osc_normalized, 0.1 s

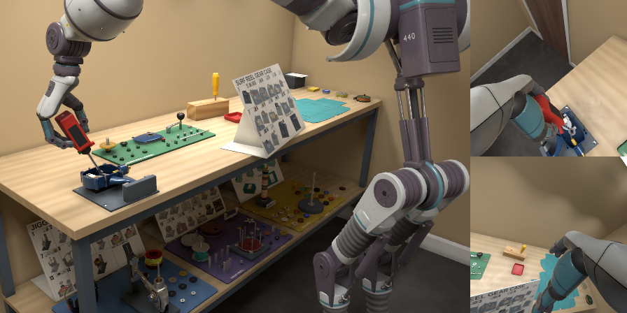R 597 68 567, 0 0 -100, 100 0 0, 119, tips 21 -14 152, 30 130 154, 6 130 155. L 279 874 188, 14 -44 -89, 23 -86 46, 36, tips 21 -29 153, 29 -85 154, 5 -86 154. Base. Camera -923 989 584, 83 -42 -37, -44 -90 3

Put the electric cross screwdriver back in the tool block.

[0.000, 0.000, 0.000, 0.000, 0.000, 0.000, -1.00, 0.000, 0.000, 0.000, 0.000, 0.000, 0.000, 0.000, 0.000, 0.000, -0.001, 0.002, -0.004, 0.000, 0.000, 0.000, 0.65, 0.000, 0.000, 0.000, 0.000, 0.000, 0.000, 0.000, 0.000, 0.000, 0.000, 0.000, 0.000]
